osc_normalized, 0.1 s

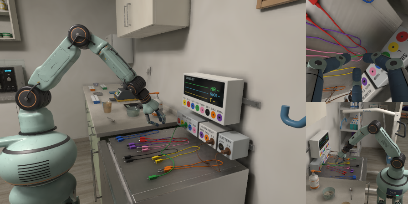R -176 -610 117, 0 -52 -85, -2 -85 52, 26, tips 0 -21 146, 18 10 146, -18 11 147. Base. Camera -1095 -196 483, 90 -36 -24, -38 -93 0

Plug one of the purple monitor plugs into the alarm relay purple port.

[-0.002, 0.048, -0.008, 0.090, 0.069, 0.140, 0.63, 0.000, 0.000, 0.000, 0.000, 0.000, 0.000, 0.000, 0.000, 0.000, 0.000, 0.000, 0.000]
